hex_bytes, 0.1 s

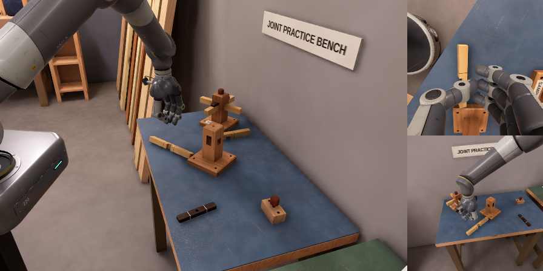R -129 522 1032, 4 100 4, 59 -6 81, 0, tips 0 -6 170, 30 8 174, 0 13 175, -30 7 174. Camera 631, 1 50 87, 100 -2 0

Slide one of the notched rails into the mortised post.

7FD7FC7FF800800800F7180083D7E58007DE7F18007DF7F48007DE7F1
